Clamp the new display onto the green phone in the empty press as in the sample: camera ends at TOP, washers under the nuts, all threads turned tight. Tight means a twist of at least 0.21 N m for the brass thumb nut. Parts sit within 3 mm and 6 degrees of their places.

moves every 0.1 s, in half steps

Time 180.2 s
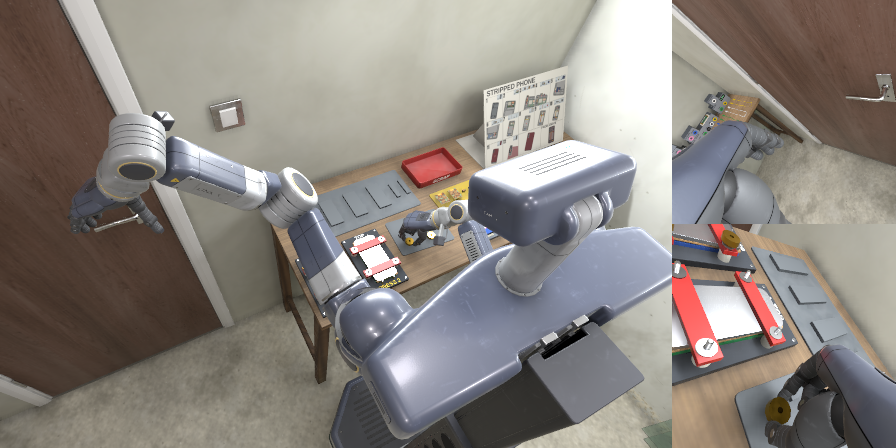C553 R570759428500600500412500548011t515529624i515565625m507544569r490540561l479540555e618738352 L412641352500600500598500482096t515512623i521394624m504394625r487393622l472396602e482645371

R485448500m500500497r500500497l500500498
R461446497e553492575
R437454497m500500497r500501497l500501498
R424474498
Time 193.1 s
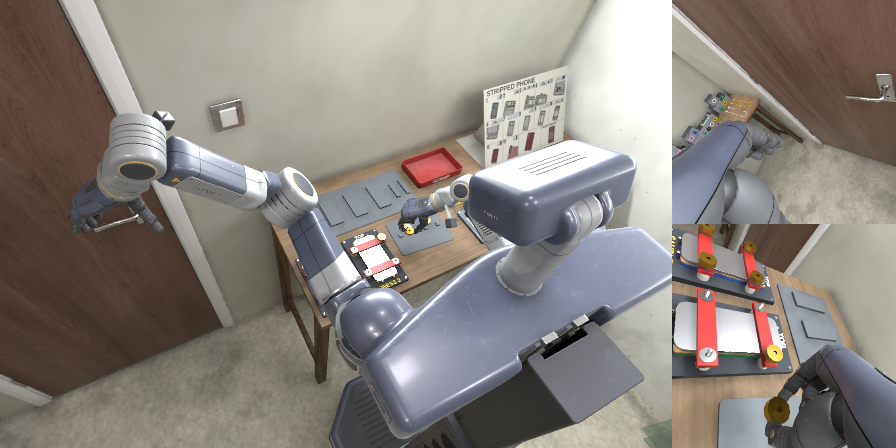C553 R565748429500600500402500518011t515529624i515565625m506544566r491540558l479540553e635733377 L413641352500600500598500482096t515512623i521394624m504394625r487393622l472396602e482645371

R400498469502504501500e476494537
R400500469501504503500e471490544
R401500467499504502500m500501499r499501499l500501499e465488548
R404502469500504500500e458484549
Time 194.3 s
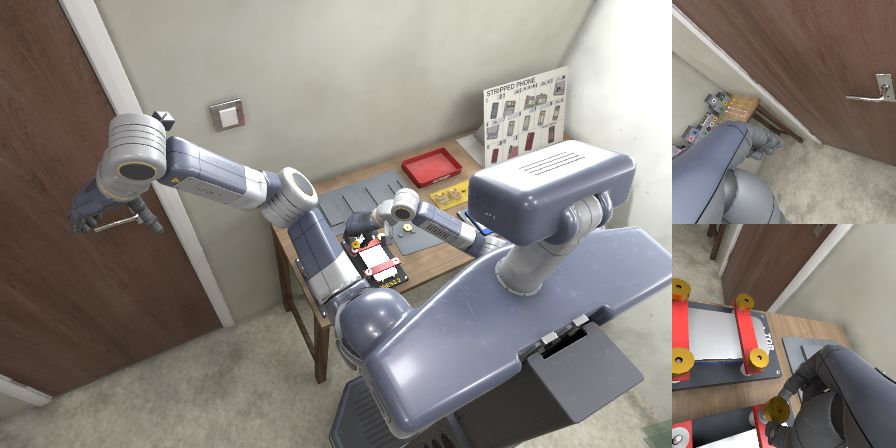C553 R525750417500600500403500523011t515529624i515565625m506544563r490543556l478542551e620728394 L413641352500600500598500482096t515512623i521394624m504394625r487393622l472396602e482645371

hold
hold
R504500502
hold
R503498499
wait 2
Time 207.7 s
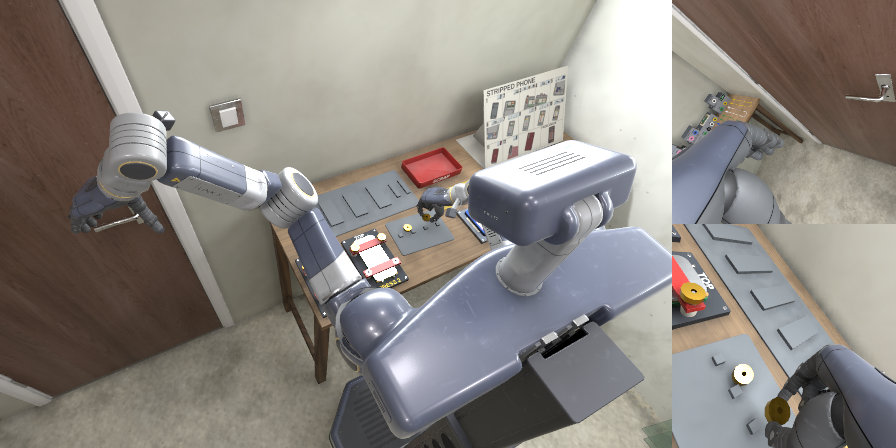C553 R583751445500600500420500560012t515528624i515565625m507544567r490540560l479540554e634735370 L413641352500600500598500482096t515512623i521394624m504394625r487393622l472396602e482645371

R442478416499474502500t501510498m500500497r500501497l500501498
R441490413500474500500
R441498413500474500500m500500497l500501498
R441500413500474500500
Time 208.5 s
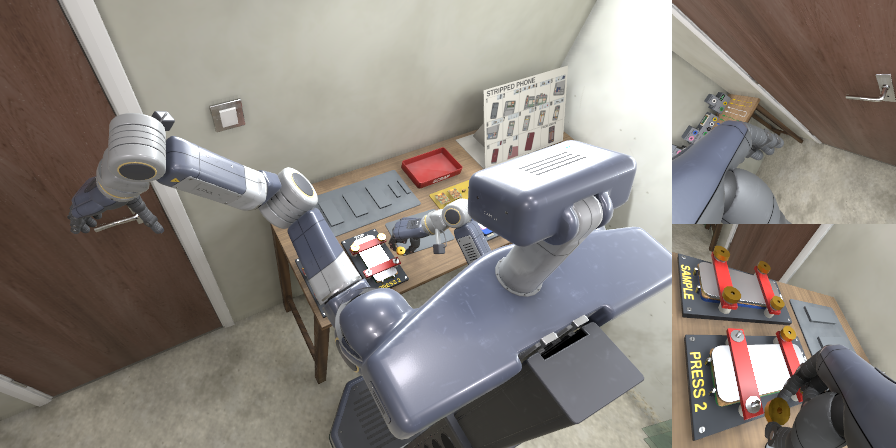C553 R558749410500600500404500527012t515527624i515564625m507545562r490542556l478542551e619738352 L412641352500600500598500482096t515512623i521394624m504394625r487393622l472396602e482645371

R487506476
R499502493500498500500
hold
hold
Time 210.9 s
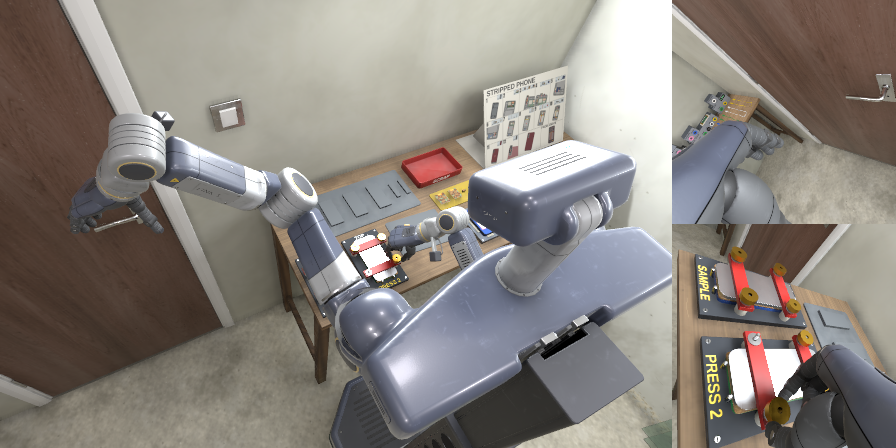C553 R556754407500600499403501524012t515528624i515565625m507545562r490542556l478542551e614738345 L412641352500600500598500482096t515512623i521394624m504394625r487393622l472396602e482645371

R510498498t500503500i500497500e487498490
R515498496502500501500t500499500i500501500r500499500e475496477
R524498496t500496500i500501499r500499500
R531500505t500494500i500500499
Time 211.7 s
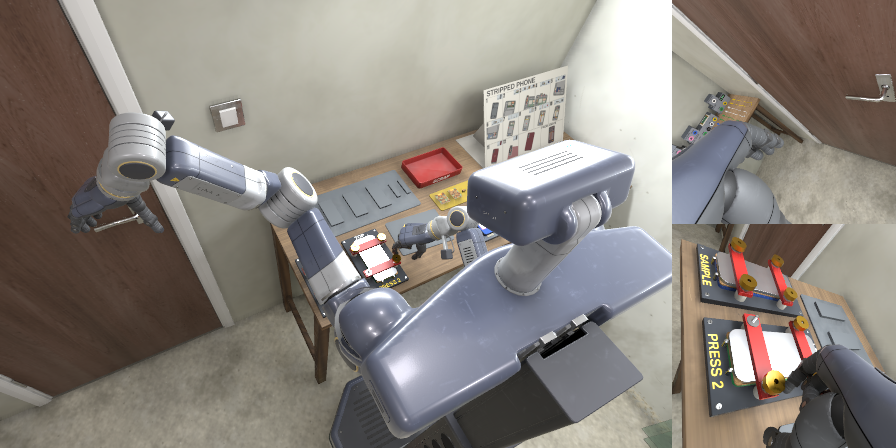C553 R565753410500600500403500524023t514522624i514577625m507544566r490541559l478540554e609737341 L413641352500600500598500482096t515512623i521394624m504394625r487393622l472396602e482645371

R516498474i502493500m500500506
R502500468i502494500m500500505l500500503
R489500466m500500502r500500502l500500502
R478500472i501501500m499500502l500500502
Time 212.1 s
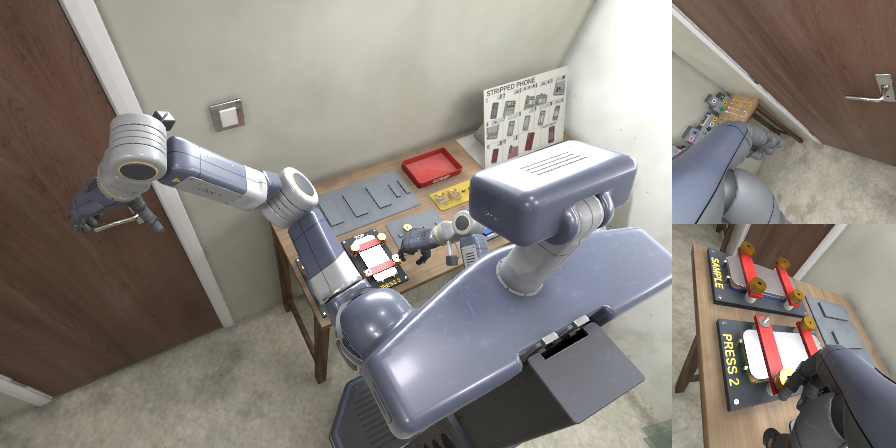C553 R566753404500600500403500524018t514521624i516566624m507543573r490541565l478540558e603734334 L413641351500600500598500482096t515512623i521394624m504394625r487393622l472396602e482645371

R471502482t501499501i501505501r500500501e492494485
R471502495i500508501
R475500511i499510502
R485500522i498512502
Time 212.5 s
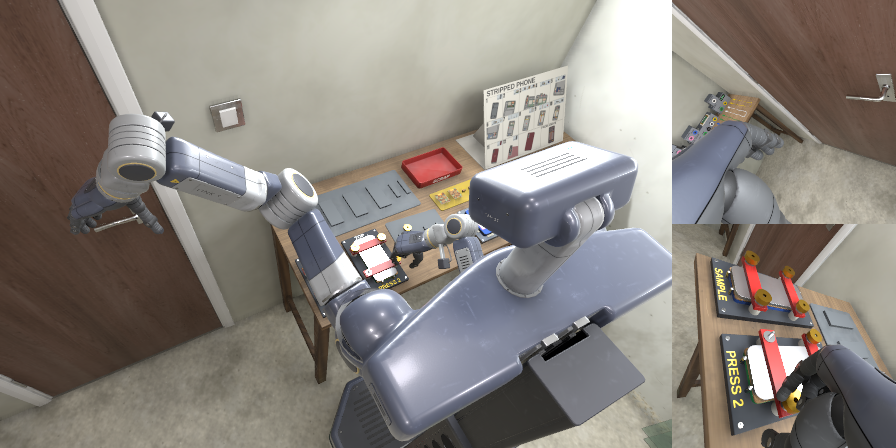C553 R560753403500600499403500523020t515520625i517567624m506543574r490541566l478539559e604734334 L412641351500600500598500482096t515512623i521394624m504394625r487393622l472396602e482645371

R499502530i498511502
R516502532i498507500
R527500528i498502500
R533500515i498497499
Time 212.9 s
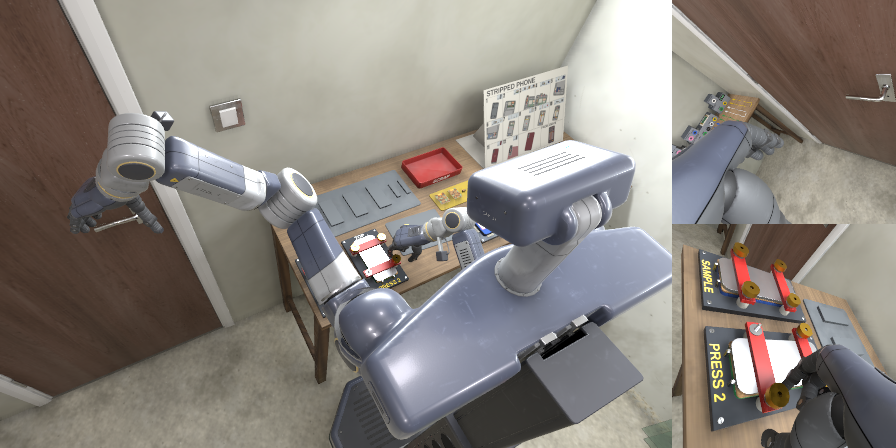C553 R561753409500600500403500523027t515520625i515581626m506543574r490541566l478539559e609737342 L412641352500600500598500482096t515512623i521394624m504394625r487393622l472396602e482645371

R533500500i499495499
R524498487i500494499
R515498476i501492500
R504500469i502491500
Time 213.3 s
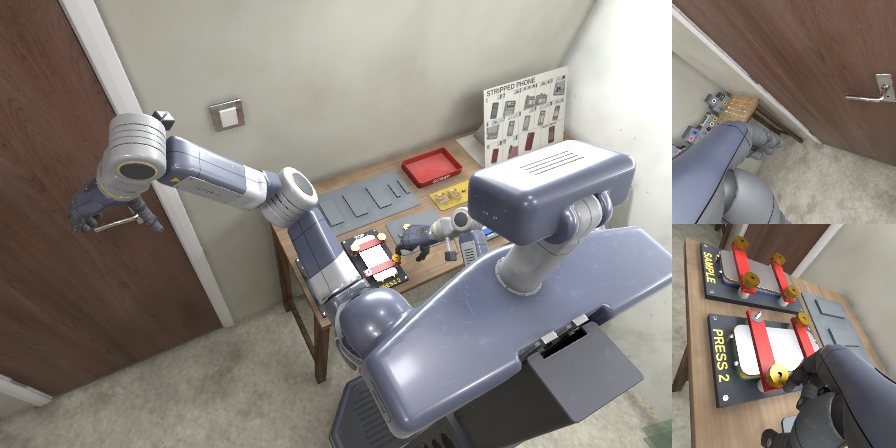C553 R567753408500600500403500525026t515520625i513578625m506543574r490541566l478539559e604735337 L413641352500600500598500482096t515512623i521394624m504394625r487393622l472396602e482645371

R489500462i502492500e469484461
R473500463i502496500
R464500477i501502500
R467502496i500506501
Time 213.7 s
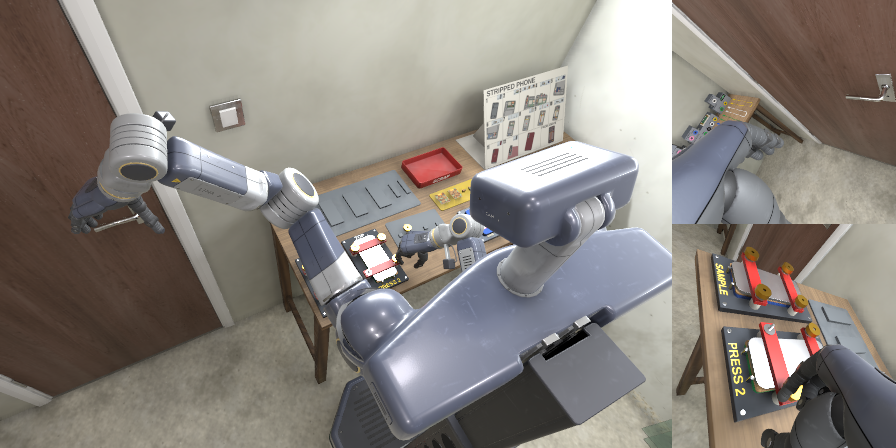C553 R563753402500600500403500524019t515520625i516565624m506543574r490541566l478539559e600733331 L413641351500600500598500482096t515512623i521394624m504394625r487393622l472396602e482645371

R473502511i499508501
R486502525i498511502
R501502531i498511501
R518502533i497508501
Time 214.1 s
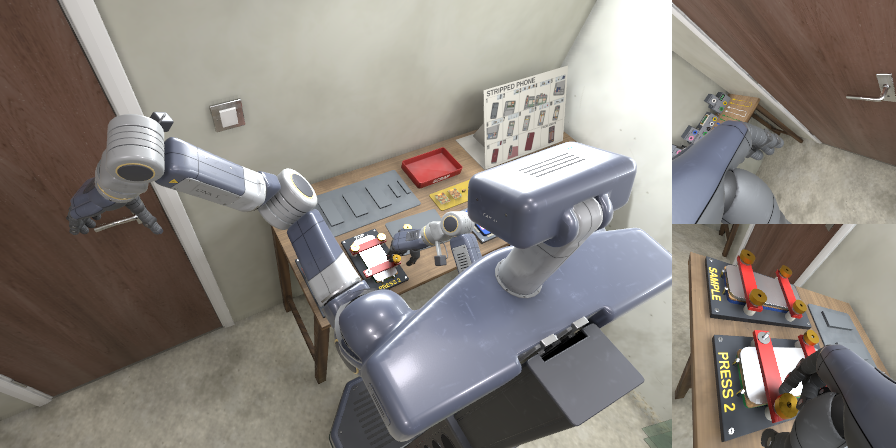C553 R559754405500600499403500523024t515520625i516576626m506543574r490541566l478539559e605736338 L412641351500600500598500482096t515512623i521394624m504394625r487393622l472396602e482645371

R528500526
R533500515i499497500
R534500503i500493499
R526498488i501493499e471490478
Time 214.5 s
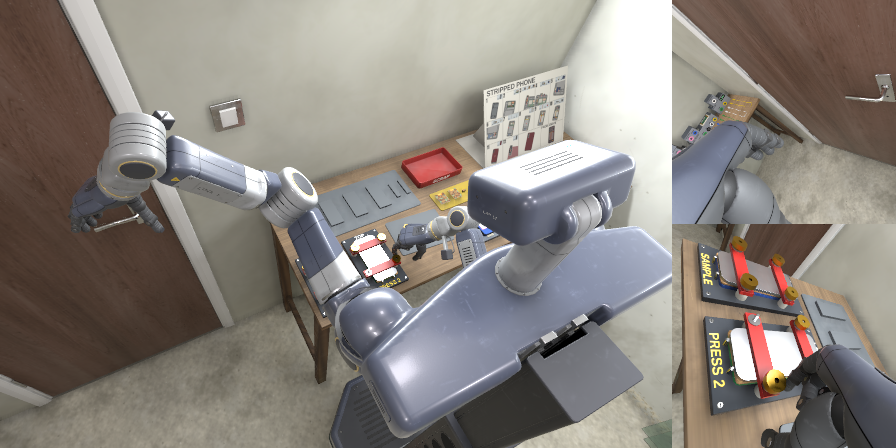C553 R565754410500600500403500524027t515520625i513581626m506543574r490541566l478539559e606736340 L413641352500600500598500482096t515512623i521394624m504394625r487393622l472396602e482645371

R515498476i501491499
R502500468i502491500
R486500463
R475500468i501498500
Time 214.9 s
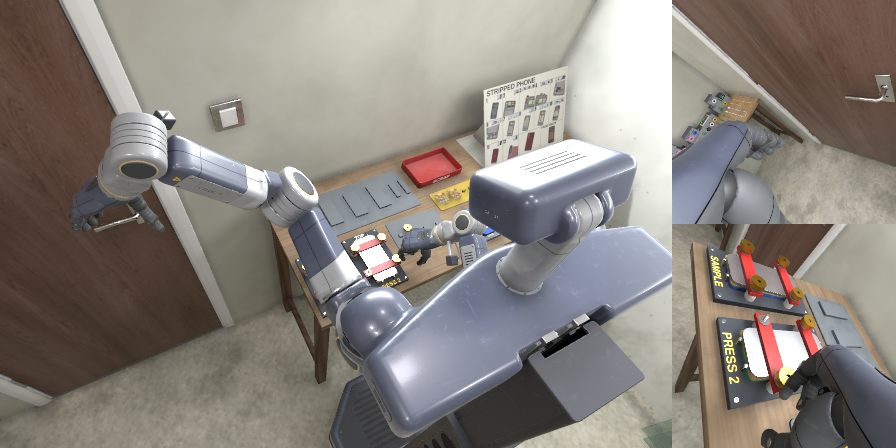C553 R566754405500600500403500524020t515520625i515567624m506543573r490541566l478539559e599733332 L413641352500600500598500482096t515512623i521394624m504394625r487393622l472396602e482645371

R469500481i500504501
R469500496i500506501
R473502510i499509502 L501500503
R485502524i499511502e513514533
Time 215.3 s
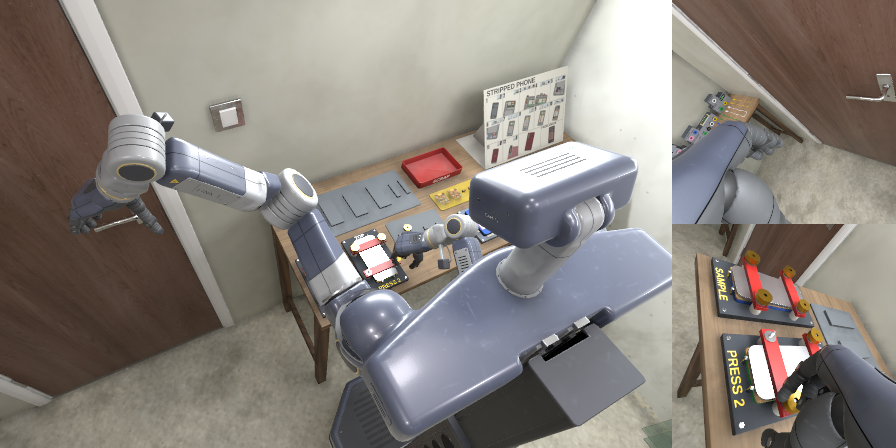C553 R560754402500600499403500523019t515520625i517566624m506543574r490541566l478539559e601733332 L412641351500600500598500482096t515512623i521394624m504394625r487393622l472396602e482645371

R497500530i498512501
R506502525i497510500
hold
Ri499499500
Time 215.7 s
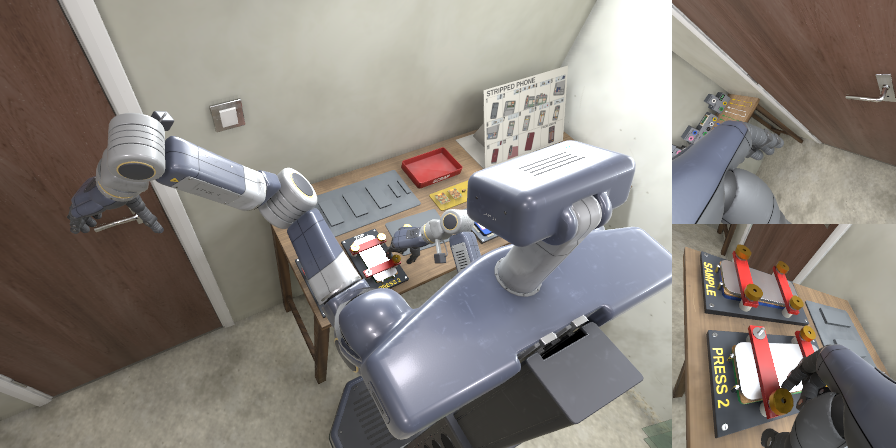C553 R559754407500600499403500523026t515520625i515579626m506543574r490541566l478539559e603735338 L412641352500600500598500482096t515512623i521394624m504394625r487393622l472396602e482645371

Ri500497500
Ri500496500
Ri500494500
R506498505i500494500
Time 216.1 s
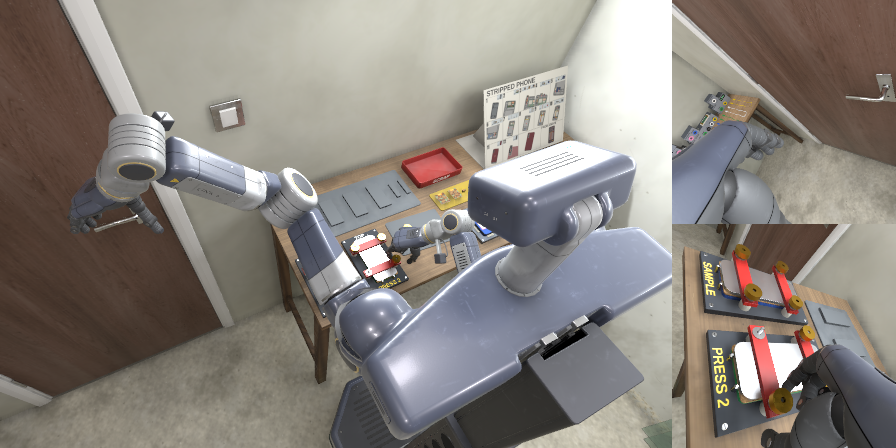C553 R559754407500600500403500524026t515520625i514579626m506543574r490541566l478539559e603735337 L412641351500600500598500482096t515512623i521394624m504394625r487393622l472396602e482645371

R519500516i501493500
R530500516i501493499
R534500507i501491499
R531500495i501489499
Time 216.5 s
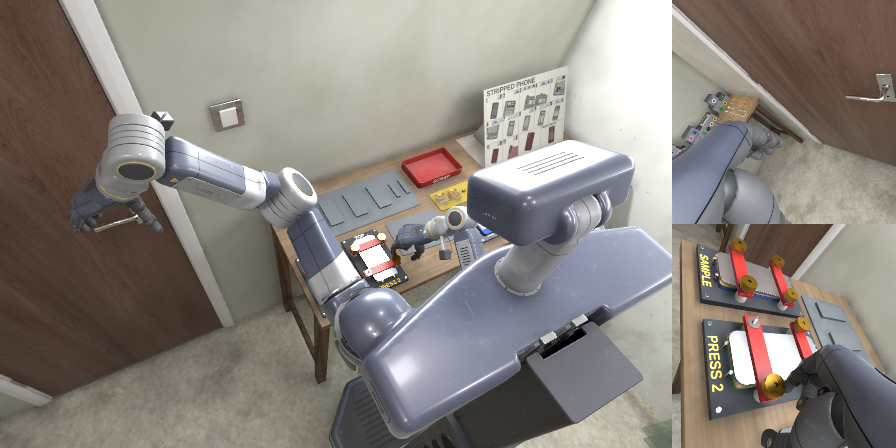C553 R564754410500600500403500524025t515520625i514578626m506543574r490541566l478539559e605736340 L412641352500600500598500482096t515512623i521394624m504394625r487393622l472396602e482645371

R525500481i502490499
R519498474i502491499
R517496473
R515492492500498500500i500499500
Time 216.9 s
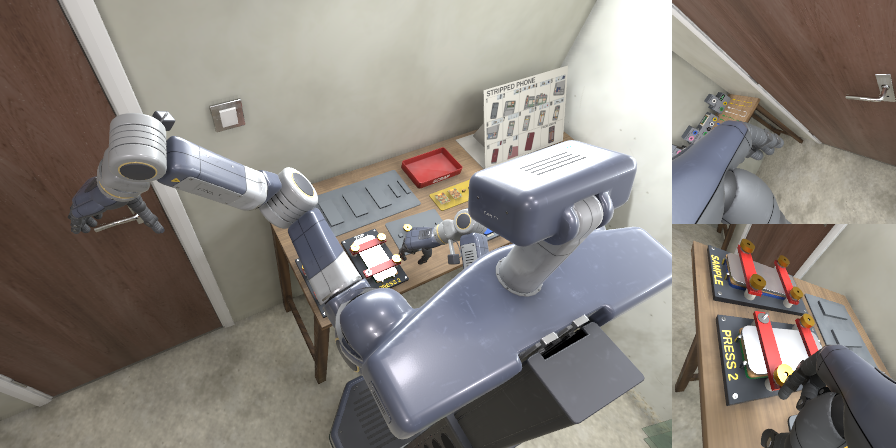C553 R568753405500600500403500524020t515520625i516568625m506543574r490541566l478539559e599733334 L413641351500600500598500482096t515512623i521394624m504394625r487393622l472396602e482645371

R509488519500494500500i500504501
R505490537500490500500t500501500i499504501e563528573
R506496540500486500500
R507500536500484500500
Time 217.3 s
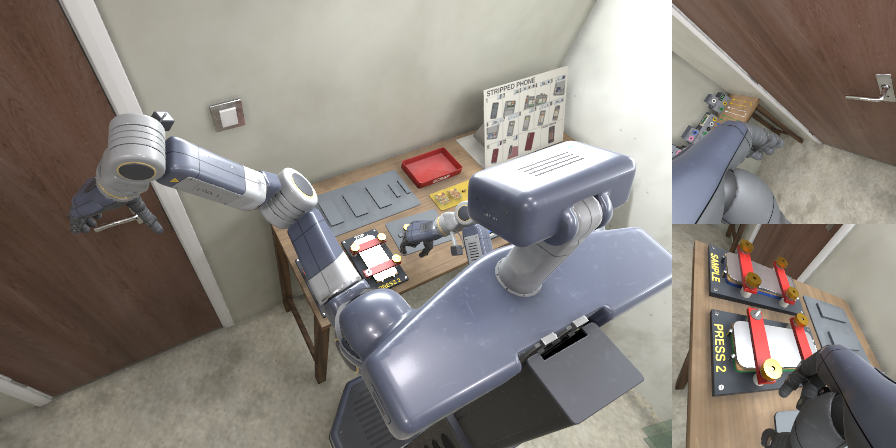C553 R569752412500600500401500516022t515521625i515572626m506543574r490541566l478539559e613738348 L412641352500600500598500482096t515512623i521394624m504394625r487393622l472396602e482645371

R507500532499482502500e626494594
R505498542499478502500e601476605
R503496559501472503500e582464618
R503498570501468503500
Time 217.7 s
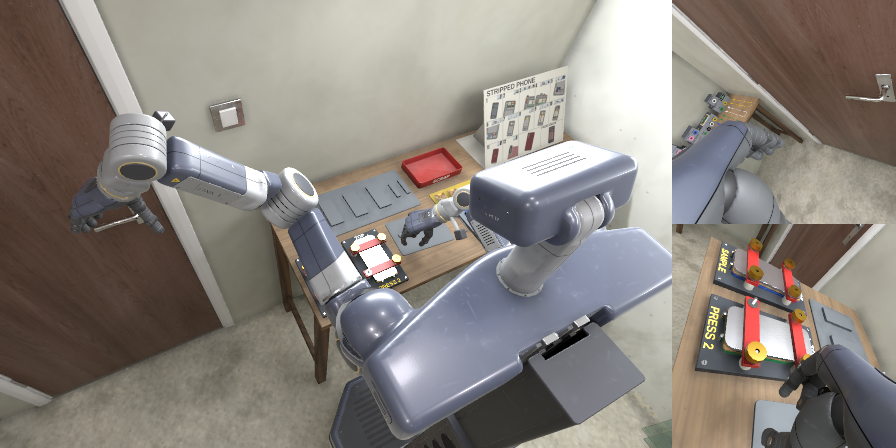C553 R570752422501600500400501499022t515521625i515572626m506543574r490541566l478539559e637734371 L413641351500600500598500482096t515512623i521394624m504394625r487393622l472396602e482645371

R504500572502468501500
R502504572502468501500
R504508568499468502500
R504512553499472502500
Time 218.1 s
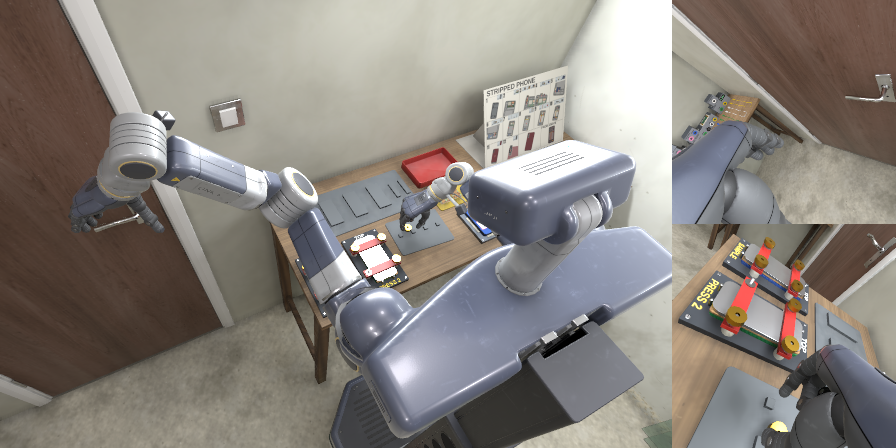C553 R571753438500600499403500474022t515521625i515572626m506543574r490541566l478539559e641724393 L413641352500600500598500482096t515512623i521394624m504394625r487393622l472396602e482645371

R503518537502478501500
R502514519502488501500
R502504505502496501500
hold
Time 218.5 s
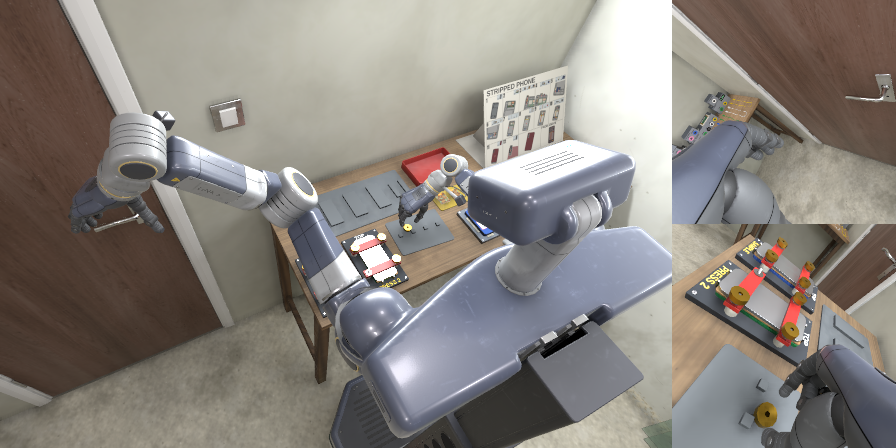C553 R571755444500600500407500464022t515521625i515572626m506543574r490541566l478539559e640720399 L413641352500600500598500482096t515512623i521394624m504394625r487393622l472396602e482645371

hold
hold
hold
R501510498
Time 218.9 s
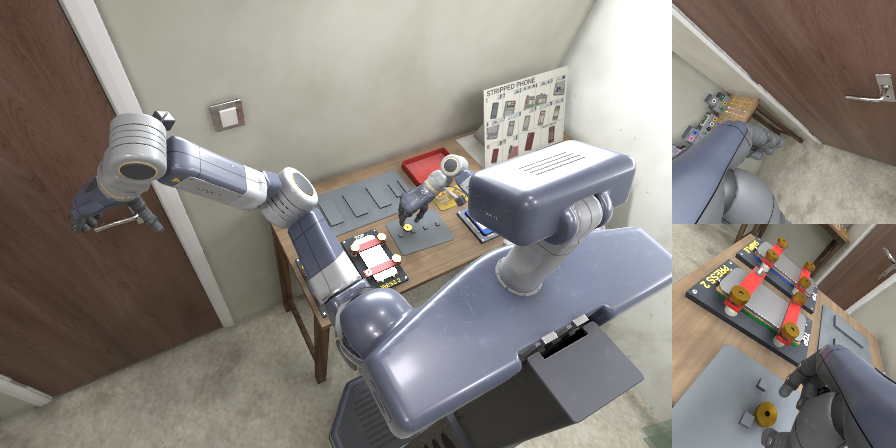C553 R571756444500600500407500464022t515521625i515572626m506543574r490541566l478539559e640720398 L413641352500600500598500482096t515512623i521394624m504394625r487393622l472396602e482645371

R499518497
R500522496
R502522496
R501520498500500500500
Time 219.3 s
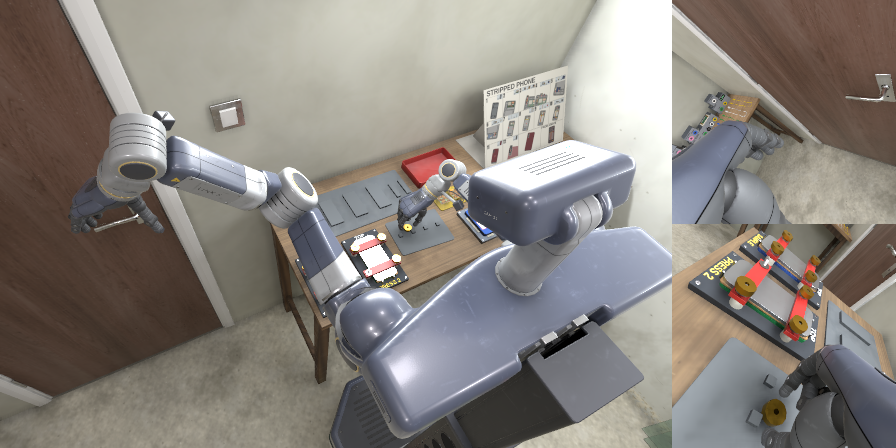C553 R571761444500600500407500464022t515521625i515572626m506543574r490541566l478539559e640722397 L413641352500600500598500482096t515512623i521394624m504394625r487393622l472396602e482645371

R501516498
R501510498
Rt500506500i500495500
R500500500t500507500i500494500
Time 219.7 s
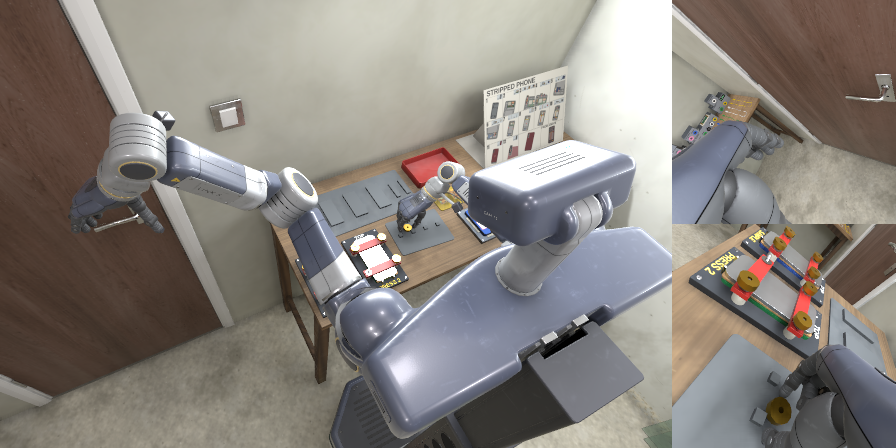C553 R570763444500600500407500464019t515523625i515571626m506543574r490541566l478539559e639722396 L413641352500600500598500482096t515512623i521394624m504394625r487393622l472396602e482645371

Ri500493500
R502500501t500502499i500497499
Rt500507498i501492498
Rt500511497i501488497m501500497r500500497l501500498
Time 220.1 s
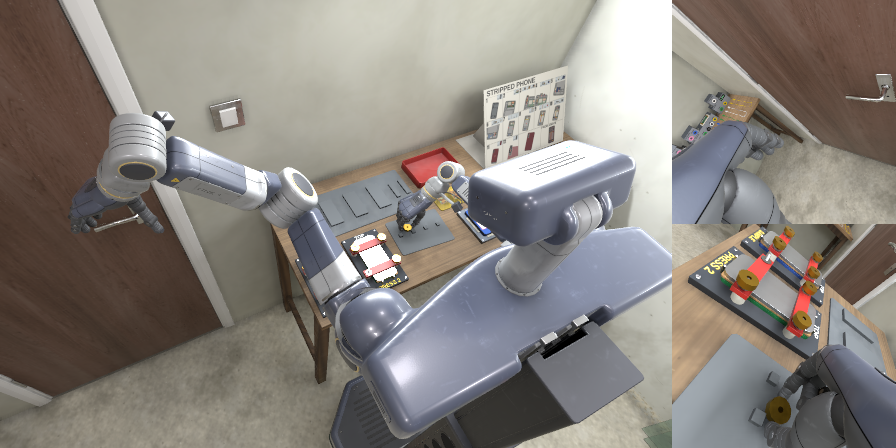C553 R570763444500600500407500464012t515528624i515566625m506543574r490541566l478539559e639722397 L413641352500600500598500482096t515512623i521394624m504394625r487393622l472396602e482645371

Rt501513497i502487497
Rm500500497l501501497
R501496498m500500497r500500497l501500497
R501484498m500500497
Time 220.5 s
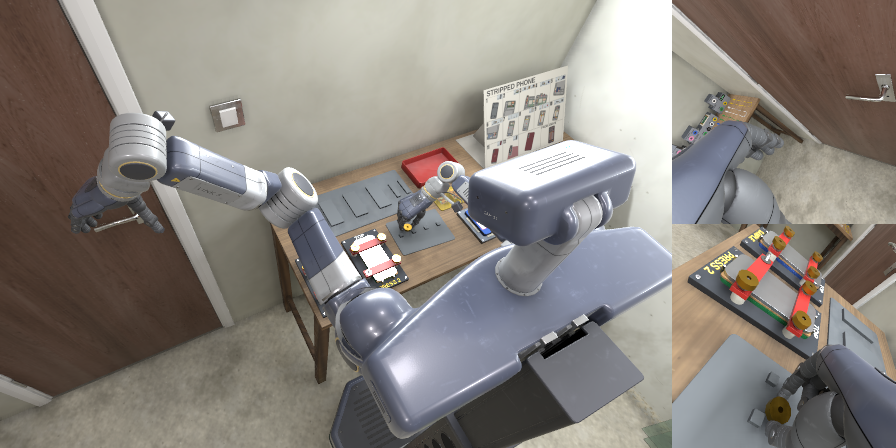C553 R570762444500600500407500464010t515529624i516565625m506543570r490540562l479540556e639722397 L413641352500600500598500482096t515512623i521394624m504394625r487393622l472396602e482645371

R497468492500502500500i501489497m500500497r500500497l500500498
R491454482500510500500m500500497r500500497l500500498e508494502
R480446471500518500500
R464450450500522500500m500500497r500501497l500501498
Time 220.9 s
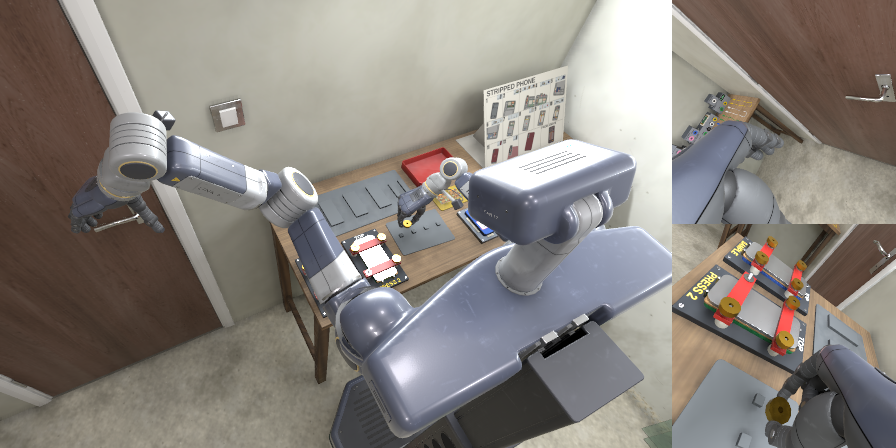C553 R567752439500600500404500473010t515529624i516565625m507543566r490540559l479540554e640722396 L413641352500600500598500482096t515512623i521394624m504394625r487393622l472396602e482645371

R452464432500524500500
R445480424500526500500
R443490423500526500500t502512497i501489497m500501498r500501499l500501499
R441496422500526500500
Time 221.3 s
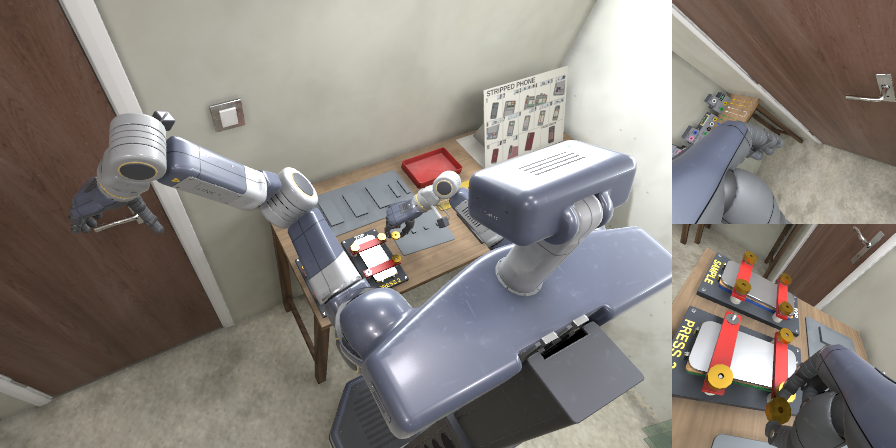C553 R555748423500600500400500492011t515529624i516565625m507544564r490542557l478541552e637728387 L413641352500600500598500482096t515512623i521394624m504394625r487393622l472396602e482645371

R444500421499526502500
R444500421499526502500m500501499r499501499l500501499e473524459
R446500422500526500500
R448502427500526500500
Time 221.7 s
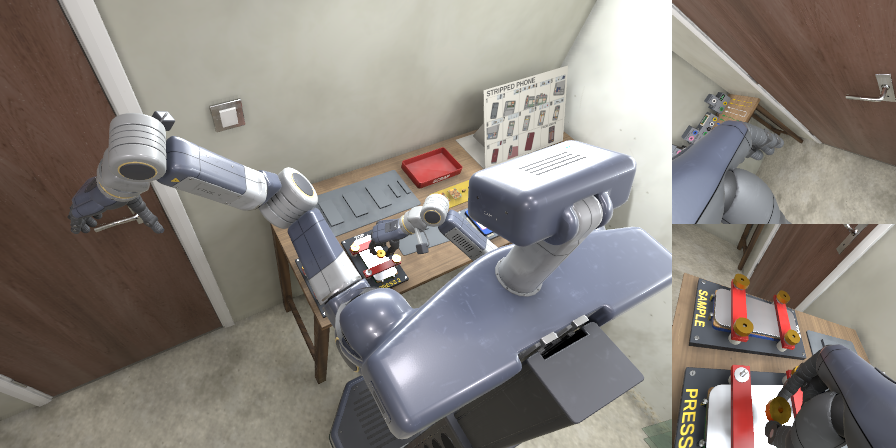C553 R542749406500600500401500512011t515529624i515565625m507545562r490542556l478542551e630734378 L413641352500600500598500482096t515512623i521394624m504394625r487393622l472396602e482645371

R453504434500522500500
R466508451500516500500
R480508471500510500500
R493506486
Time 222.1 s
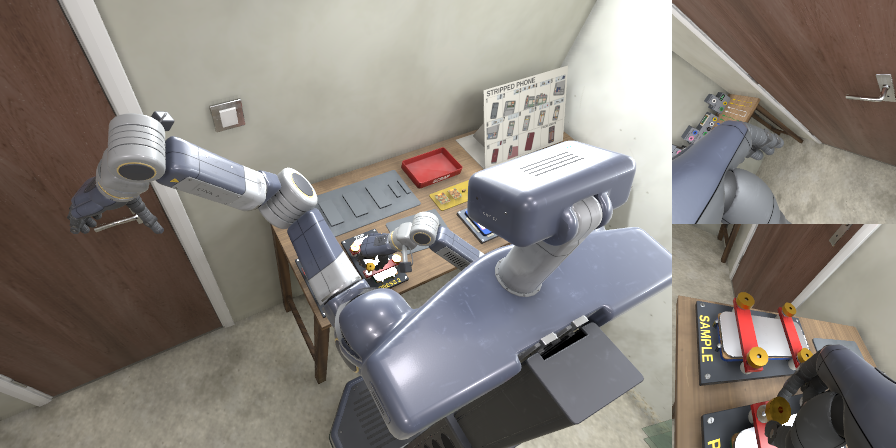C553 R535750397500600500403500523011t515529624i515565625m507545562r489542556l478542551e625736373 L412641352500600500598500482096t515512623i521394624m504394625r487393622l472396602e482645371

R502502496499502502500
hold
R503498499
hold
hold
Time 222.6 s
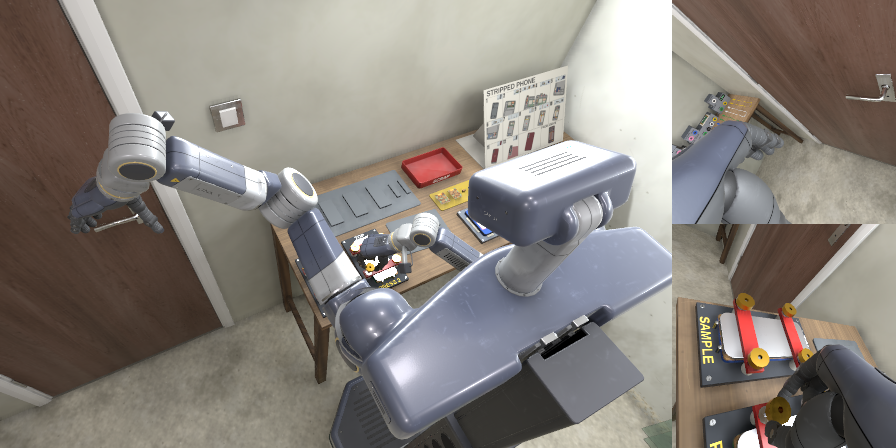C553 R535750397500600499403500524011t515529624i515565625m507545562r489542556l478542551e625736371 L412641352500600500598500482096t515512623i521394624m504394625r487393622l472396602e482645371

R500502500
R501506498
R503508499
R503510499
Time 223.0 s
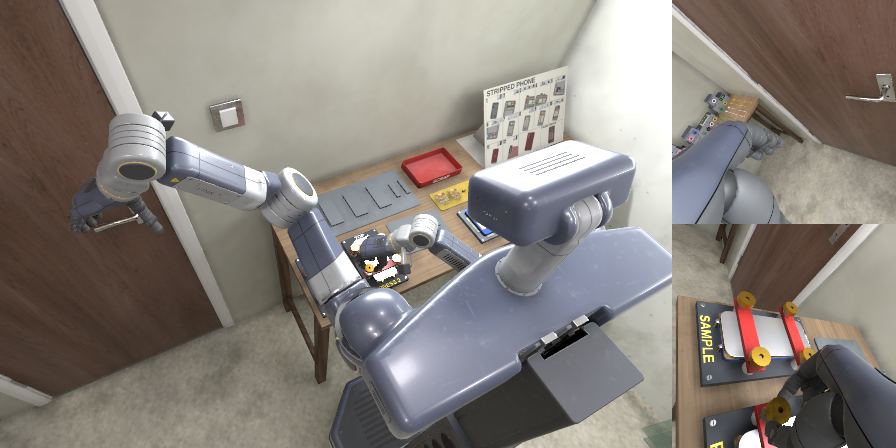C553 R534752397500600499403500524011t515529624i515565625m507545562r489542556l478542551e625737370 L412641352500600500598500482096t515512623i521394624m504394625r487393622l472396602e482645371

R503510499
R503508499
R504506497
hold
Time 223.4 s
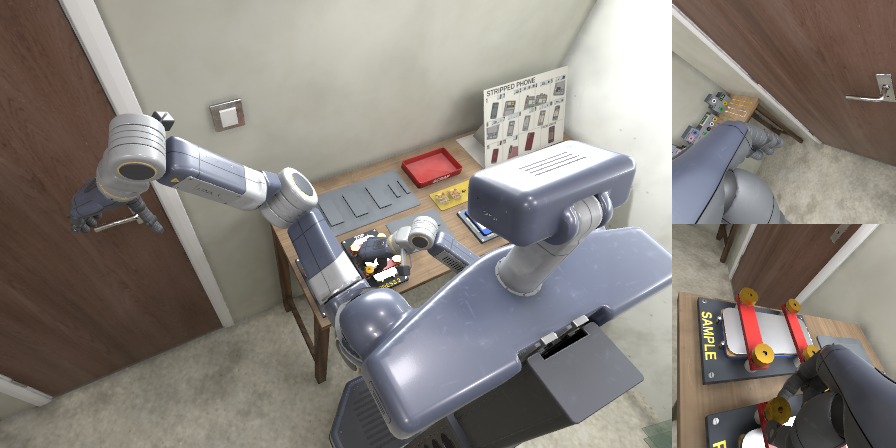C553 R535754397500600499403500524011t515529624i515565625m507545562r489542556l478542551e625737367 L412641352500600500598500482096t515512623i521394624m504394625r487393622l472396602e482645371

hold
R503498499
hold
Rt501507498i501493498
R505498498t500501500i500499500
R511496496t500499500i500501500
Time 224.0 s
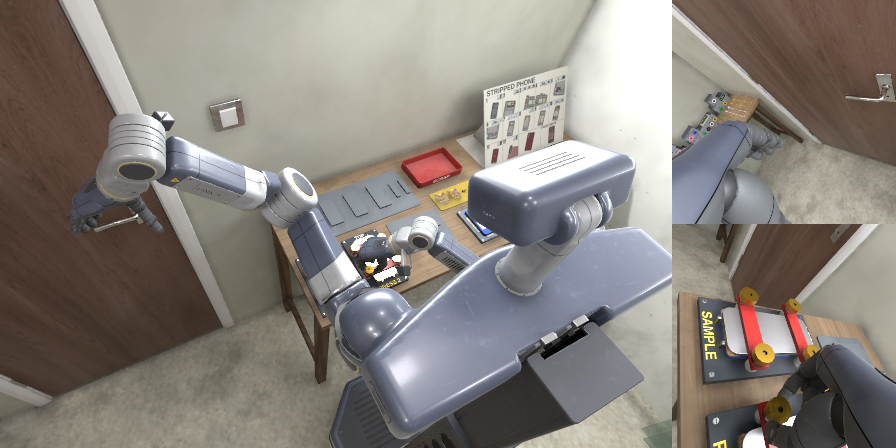C553 R535754396500600499403500524012t515529624i515567626m507545562r489542556l478542551e625737367 L412641352500600500598500482096t515512623i521394624m504394625r487393622l472396602e482645371

R518496495t500497500i500502500
R524498500t500495500i500502499e498504471
R528498511t500493500i501502499m500499502r500499501l500499501e498502477
R533498515501500498500t500494500m500499506r501497503l501498504e486502463
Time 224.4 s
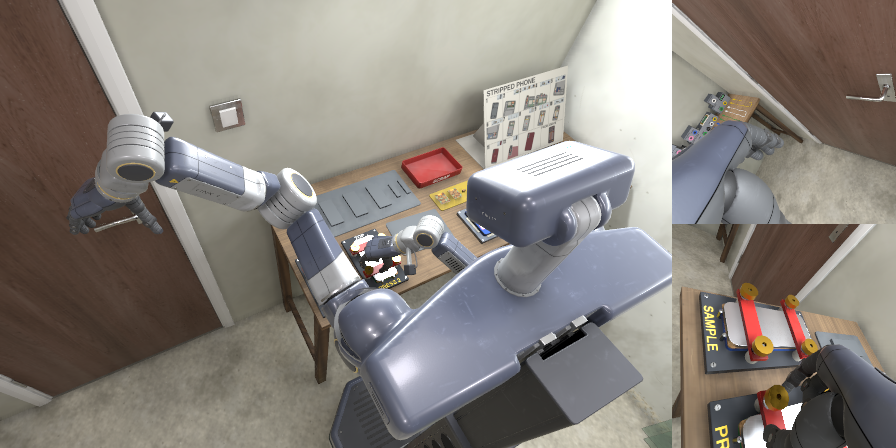C553 R539753398499600500403500524023t515523624i515578626m507544563r490542557l478542551e624738360 L412641351500600500598500482096t515512623i521394624m504394625r487393622l472396602e482645371

R535500510i501496499r500498506l500498503e457502422
R532500497i501493499m500500506l501498505e435496397
R523498484i501492499m500500506r500500503l500500503e438488405
R514502469i501493499m500500505r500500502l500500503e458484425
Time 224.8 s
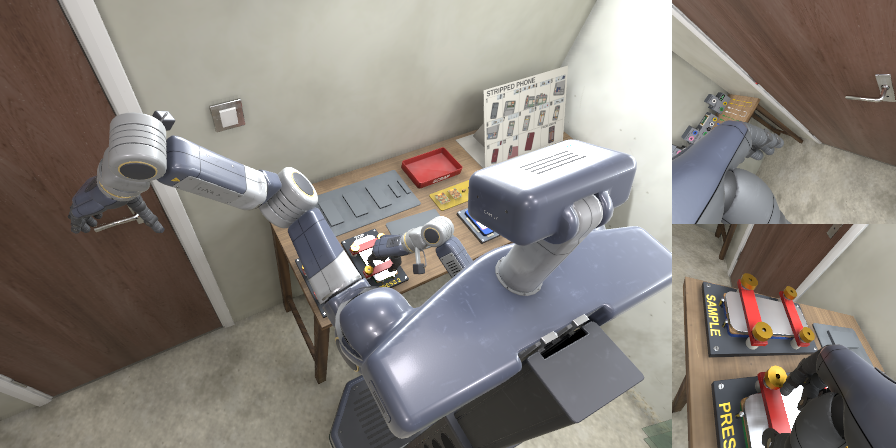C553 R544753398500600500403500525023t515521624i514574625m507544571r490540562l478540556e612737341 L413641352500600500598500482096t515512623i521394624m504394625r487393622l472396602e482645371

R501502465m500500504r500500502l500500502e478488448
R486502463i501497500r500500502
R476500471i501503501r500500502l501500501
R468500483i500507502r500500502l501500501
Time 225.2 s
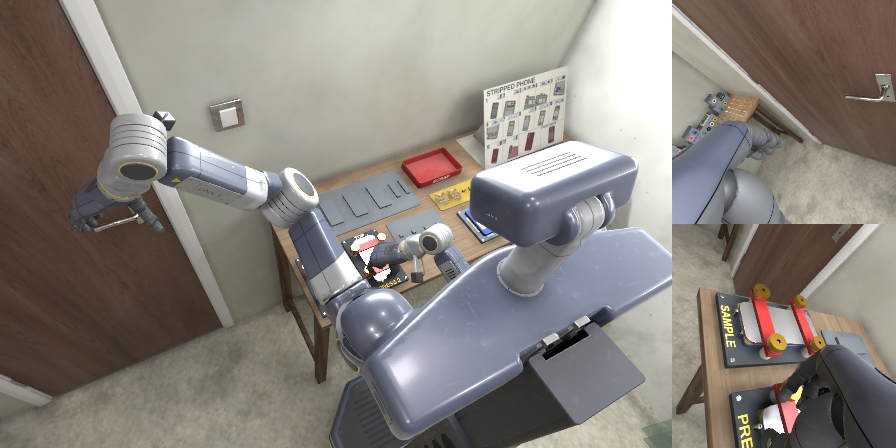C553 R541753392500600500403500524018t515520624i516563623m507544574r490540564l478540558e609735333 L413641351500600500598500482096t515512623i521394624m504394625r487393622l472396602e482645371

R470502499i500510503r500500502
R478502514i499513503
R493502525i498513502l500499501
R507502532i498510501
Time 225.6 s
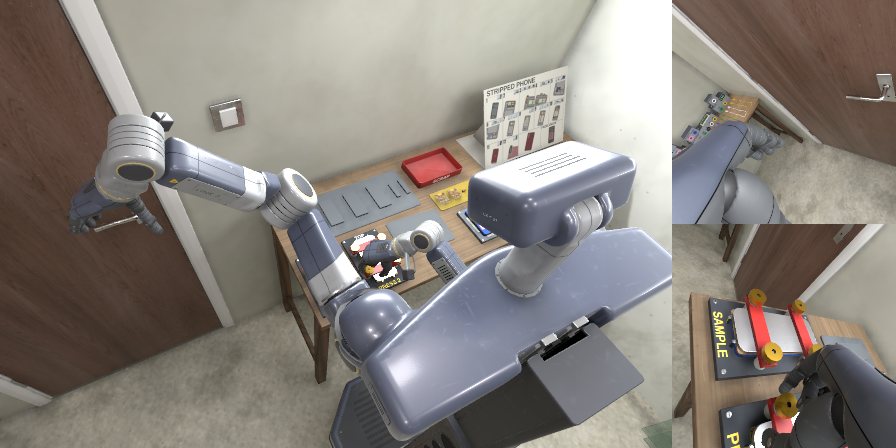C553 R537753394500600500403500523025t515521624i516577626m507544574r490540566l479539559e609737341 L412641351500600500598500482096t515512623i521394624m504394625r487393622l472396602e482645371

R519500531i498504500
R528500520i498500499
R532500508i499497499
R528498497i500496499
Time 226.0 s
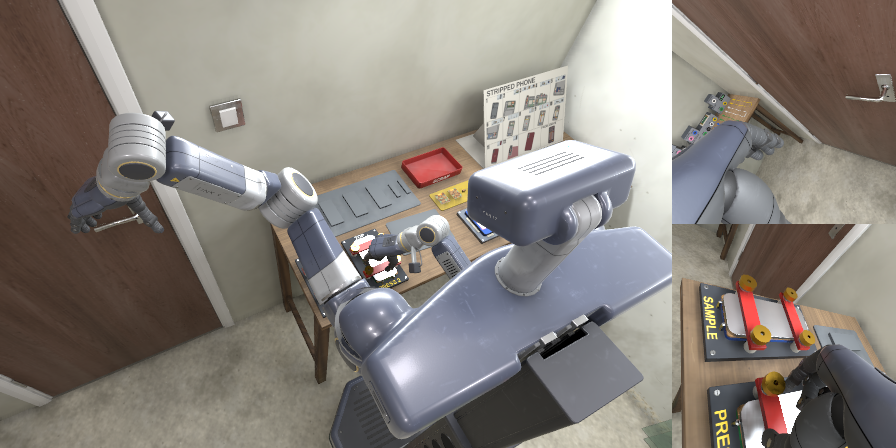C553 R542753399500600500403500524027t515520624i513581626m507544574r490540566l478539560e611737343 L412641352500600500598500482096t515512623i521394624m504394625r487393622l472396602e482645371

R523498484i501494500
R513502473i501494500
R501502465i502493500
R485502460i502492500
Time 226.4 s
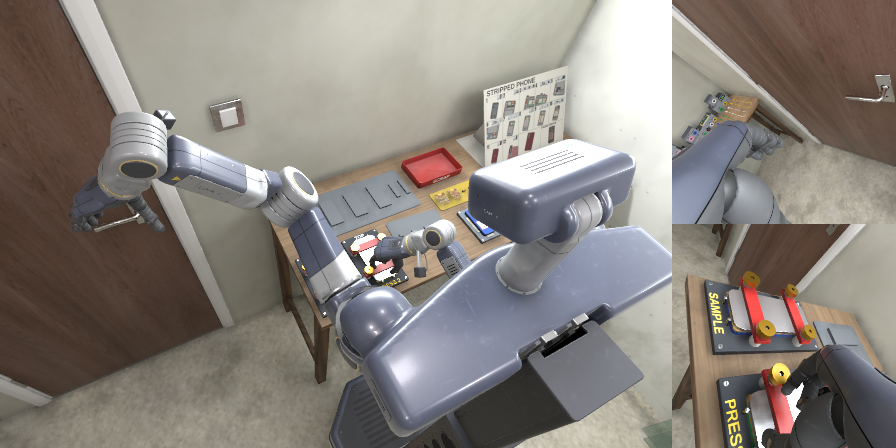C553 R545753397500600501403500526024t515520624i514575625m507544574r490540566l478539560e609735335 L413641352500600500598500482096t515512623i521394624m504394625r487393622l472396602e482645371

R470502460i502495500
R465500475i501504501
R466502497500498500500i500509501
R475502515i499511501
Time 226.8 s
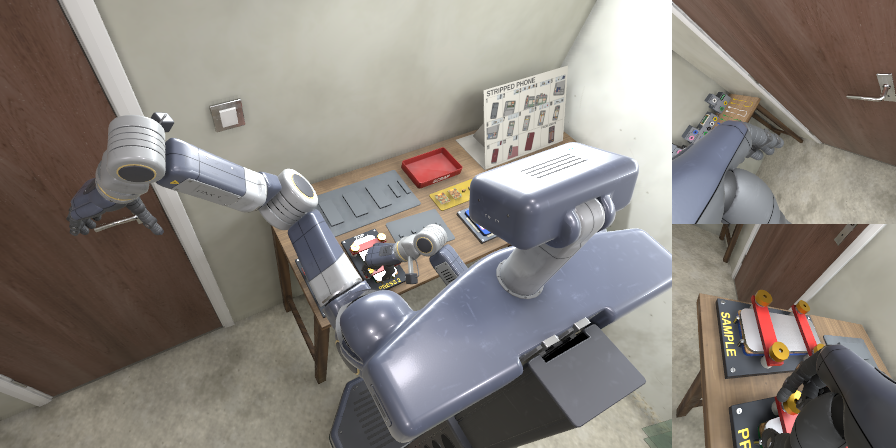C553 R538753391500600500403500523020t515520624i517566624m507544574r490540566l478539560e610736337 L412641351500600500598500482096t515512623i521394624m504394625r487393622l472396602e482645370

R492502527i499512501
R506502534i498510501
R521500532
R529500522
